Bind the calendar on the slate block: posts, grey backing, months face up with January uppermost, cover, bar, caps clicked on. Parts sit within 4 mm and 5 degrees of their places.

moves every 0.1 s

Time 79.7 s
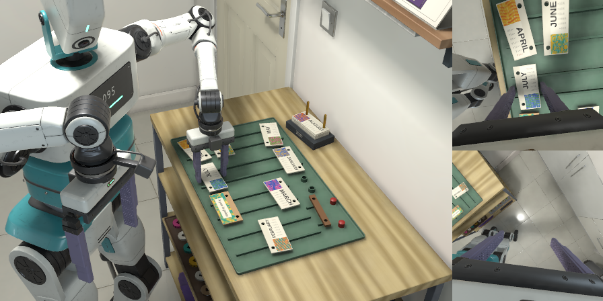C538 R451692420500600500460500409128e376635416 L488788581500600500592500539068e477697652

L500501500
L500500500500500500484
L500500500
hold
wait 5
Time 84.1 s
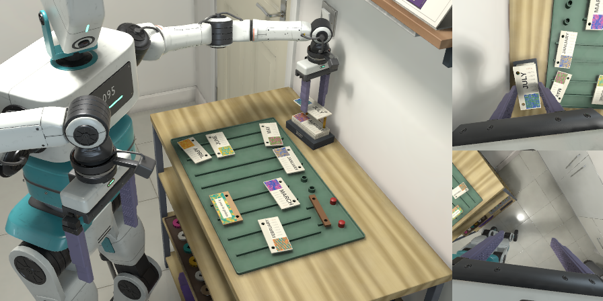C538 R451692420500600500460500409128e376635416 L568764641500600501415500447057e493696639

hold
L500503500
L500507500
L500510500
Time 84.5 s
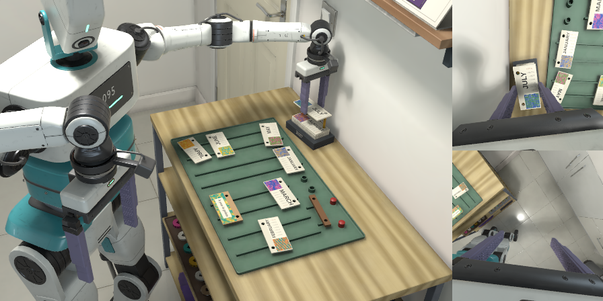C538 R451692420500600500460500409128e376635416 L568766641500600500415500447057e493697639

L500512500
L500518500
L500524500
L500522500
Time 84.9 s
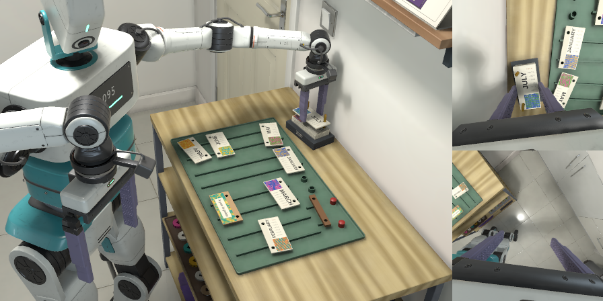C538 R451692420500600500460500409128e376635416 L568775641500600500415500447057e493700637

L500516500
L500508500
L500503500500500500511
hold
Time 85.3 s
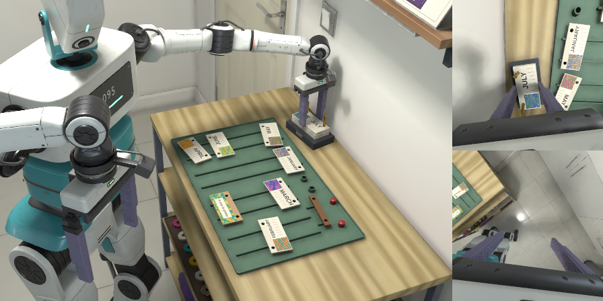C538 R451692420500600500460500409128e376635416 L568778641500600500415500447057e493701636

hold
L500500500
hold
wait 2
L500493500
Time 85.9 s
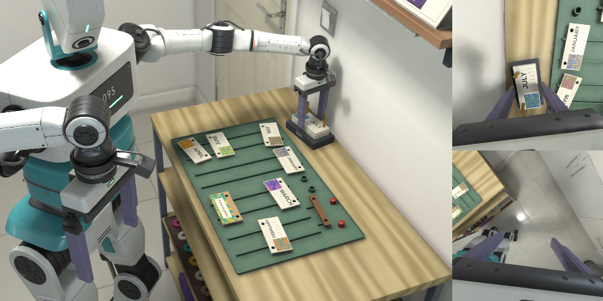C538 R451692420500600500460500409128e376635416 L568778641500600500415500447068e493701636

L498487499
L488485497500501500500
L474488494500502500500
L459494491500503500500
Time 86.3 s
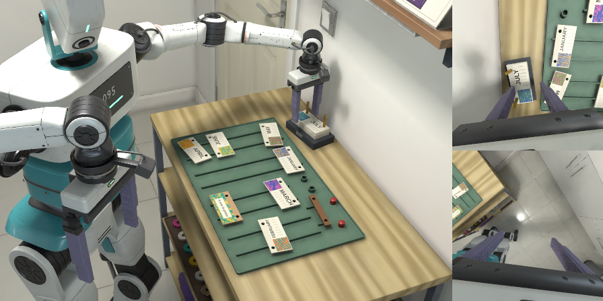C538 R451692420500600500460500409128e376635416 L560772639501600501414501449068e487698644

L448501488499504500500
L441506485499505501500
L438509484499505501500
L437511484499505501500
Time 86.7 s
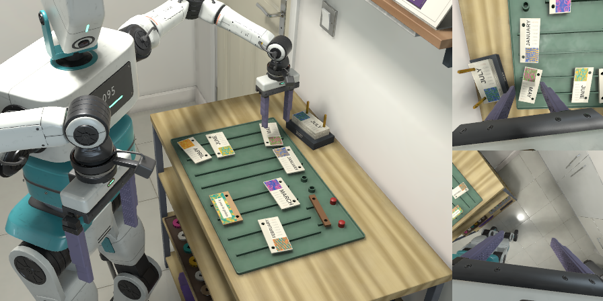C538 R451692420500600500460500409128e376635416 L535775632501600501411501455068e471682657

L437512485499505501500
L438513485499505501500e478466505
L438513485499505501500
L443512486499505501500
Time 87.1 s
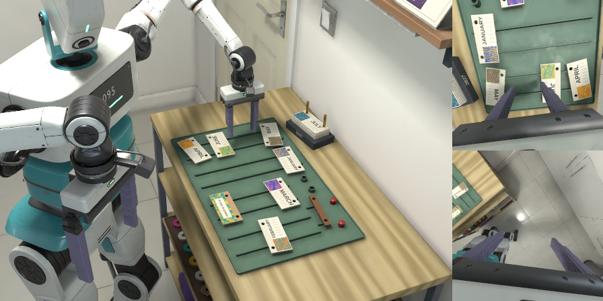C538 R451692420500600500460500409128e376635416 L508780626501600500407501462068e462666659

L449510488499504501500
L463507491499503501500
L477504494500502501500
L489502497500501501500
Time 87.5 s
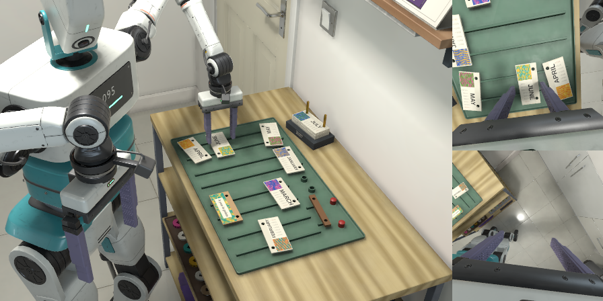C538 R450692420500600500460500409128e376635416 L494783622500600500406500466068e459660658

hold
hold
hold
L501505499
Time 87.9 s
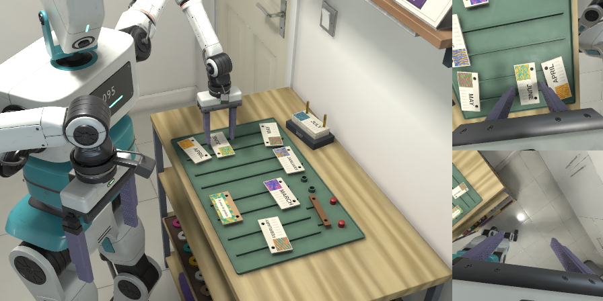C538 R451692420500600500460500409128e376635416 L494783622500600500406500466068e459660658

L501509498
L500511499
L500511500
L500507500
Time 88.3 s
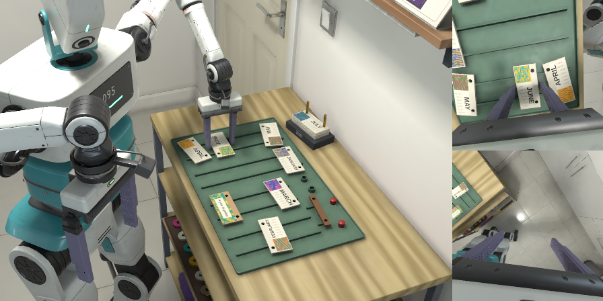C538 R451692420500600500460500409128e376635416 L494788622500600500406500466068e461663659

hold
hold
L500500500500500500484
hold
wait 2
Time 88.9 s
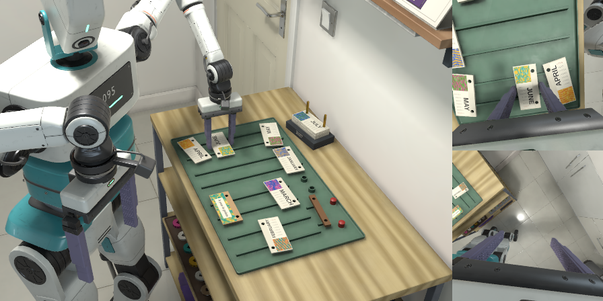C538 R451692420500600500460500409128e376635416 L494788621500600500406500466057e461664659

hold
hold
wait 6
L500494499
L501486500500502500500
